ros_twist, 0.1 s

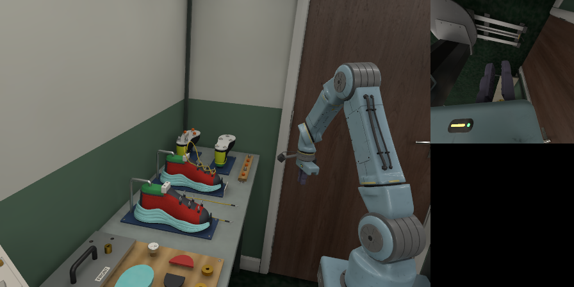R 247 -423 120, 1 0 -100, 42 -91 1, 13. Camera 367 722 630, 19 -92 -33, -97 -22 7

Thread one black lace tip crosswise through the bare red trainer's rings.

twist: {linear: {x: 0.172, y: 0.122, z: -0.029}, angular: {x: 0.01, y: 0.10, z: 1.52}}
gripper: {position: 0.013}
